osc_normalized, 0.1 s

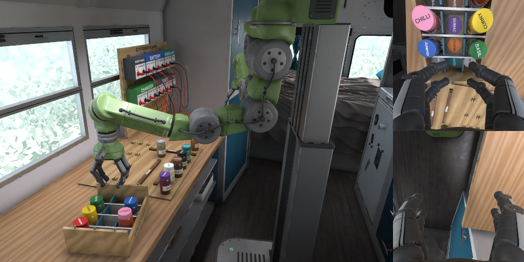R 150 -594 170, 0 0 -100, 100 2 0, 126, tips 18 -74 147, 18 74 147, -18 74 147, -18 -74 147. L 559 298 137, 1 0 -100, 100 7 1, 36, tips 18 25 146, 18 -26 147, -18 -26 147, -18 25 146. Base. Camera 169 1059 634, 13 -92 -37, -99 -14 0

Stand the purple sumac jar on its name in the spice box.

[0.000, 0.000, 0.000, 0.000, 0.000, 0.000, -1.00, 0.000, 0.000, 0.000, 0.000, 0.000, 0.000, 0.000, 0.000, 0.000, 0.000, 0.000, 0.000, -0.101, -0.106, 0.008, 0.000, 0.000, 0.000, 0.44, 0.000, 0.000, 0.000, 0.000, 0.000, 0.000, 0.000, 0.000, 0.000, 0.000, 0.000, 0.000, 0.000, 0.000, 0.000]
